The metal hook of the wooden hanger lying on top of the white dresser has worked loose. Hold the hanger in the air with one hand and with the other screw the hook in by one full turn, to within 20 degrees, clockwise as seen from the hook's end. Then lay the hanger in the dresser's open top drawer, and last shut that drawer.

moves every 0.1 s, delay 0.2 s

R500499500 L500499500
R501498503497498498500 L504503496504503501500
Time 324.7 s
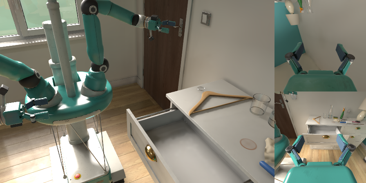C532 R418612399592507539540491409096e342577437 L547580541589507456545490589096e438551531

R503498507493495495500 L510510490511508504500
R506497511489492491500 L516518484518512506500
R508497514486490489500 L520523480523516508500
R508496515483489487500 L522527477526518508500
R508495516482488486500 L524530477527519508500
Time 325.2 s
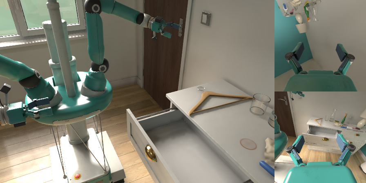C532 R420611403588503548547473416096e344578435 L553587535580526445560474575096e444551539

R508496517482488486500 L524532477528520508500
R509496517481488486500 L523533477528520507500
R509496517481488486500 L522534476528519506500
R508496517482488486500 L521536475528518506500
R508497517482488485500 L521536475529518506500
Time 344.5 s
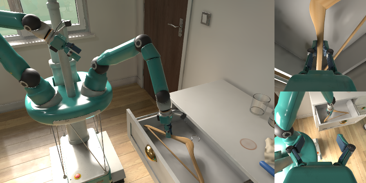C532 R431594476574567511520494402096e319558488 L541703458521597486457497410019e506590507

L500523490497508495500
L500521494498505497500
L500517498499503499500
L501512500
L501506501
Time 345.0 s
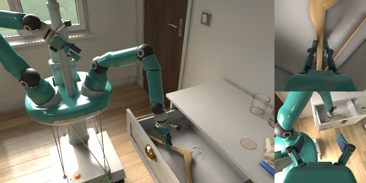C532 R431594476574567511520494402096e319558488 L541717452528594480442499418019e508601500

L500501501
L500499501500500500500
hold
hold
L500499500500500499521
hold
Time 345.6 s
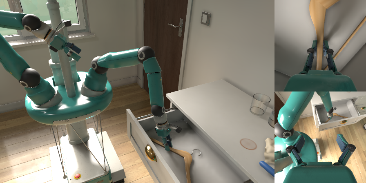C532 R431594476574567511520494402096e319558488 L541719452528594479442499419019e509604500

hold
hold
hold
L500499500
hold
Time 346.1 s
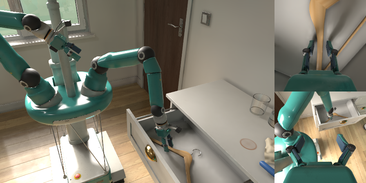C532 R431594476574567511520494402096e319558488 L541719452529593479442500419040e509604500

hold
L500486500
L501472499500499500500
R499499501 L498461498501496500500
L494456496503493501500
L489452493504491502500
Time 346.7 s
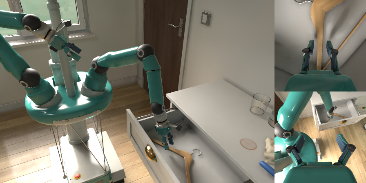C532 R431594476574567511520494402096e319558488 L541714452529593479442500418040e508600501

L483452491504489503500
L479453490504488503500
L478454488504487502460
L476456486504485500500
L472459484504484498500
